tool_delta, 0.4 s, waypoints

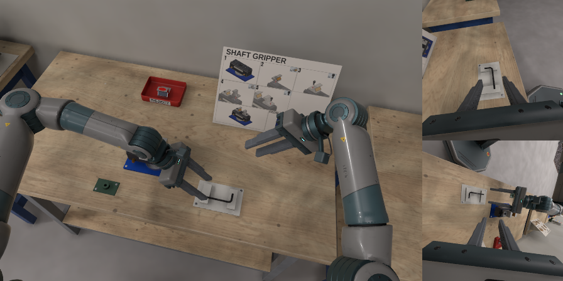R 142 679 433, -65 75 14, -73 -66 15, 35. L 5 846 389, 62 77 -14, -21 0 -98, 58. Base. Camera 941, 2 83 56, 100 -3 0

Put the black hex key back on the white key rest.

R500500500 L531501420500498500522 B500500500
